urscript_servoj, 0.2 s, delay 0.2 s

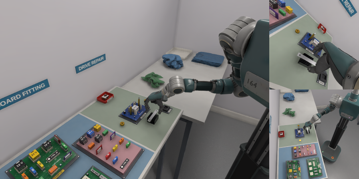R joints -40 12 26 127 2 -63 37, 253 -391 78, -2 -2 -100, 70 -71 0, 58, tips 15 10 124, 24 83 125, 7 84 125, -10 40 66, -22 39 59. Torso joints 889. Base. Camera 542 304 681, -21 -82 -53, -97 24 1
servoj([-0.6959, 0.2089, 0.4528, 2.2228, 0.0384, -1.1003, 0.6523])
rq_move(100)
set_thumb([0.015, 0.010, 0.124])
set_index([0.024, 0.083, 0.125])
set_middle([0.007, 0.084, 0.125])
set_ring([-0.010, 0.040, 0.066])
set_little([-0.022, 0.039, 0.059])
set_torso([0.889])
set_base([0.000, 0.000, 0.0000])

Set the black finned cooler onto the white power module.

servoj([-0.7057, 0.2116, 0.4336, 2.1888, 0.0292, -1.0535, 0.6782])
set_thumb([0.015, 0.011, 0.124])
set_index([0.024, 0.084, 0.125])
set_little([-0.022, 0.039, 0.060])
set_base([0.000, 0.000, 0.0003])
